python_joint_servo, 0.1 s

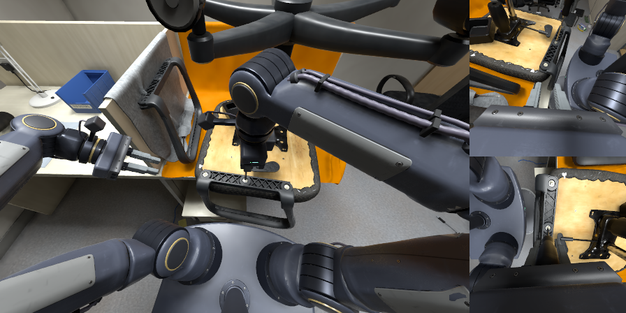R joints -74 11 -18 96 -12 86 -41, 269 13 234, 10 3 -99, 98 15 11, 27. L joints -10 -26 -38 115 15 87 78, 244 276 190, 20 -74 -65, -97 -26 0, 26. Torso joints 317. Base. Head 9 54. Camera 43 12 571, 57 9 -81, 15 -99 0
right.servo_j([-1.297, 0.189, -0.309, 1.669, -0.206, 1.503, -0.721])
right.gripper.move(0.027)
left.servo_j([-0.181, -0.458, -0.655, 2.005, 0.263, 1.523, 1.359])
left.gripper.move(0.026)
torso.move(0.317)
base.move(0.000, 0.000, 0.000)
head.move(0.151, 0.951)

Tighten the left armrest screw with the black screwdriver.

right.servo_j([-1.235, 0.182, -0.241, 1.669, -0.212, 1.514, -1.223])
right.gripper.move(0.000)
head.move(0.149, 0.951)
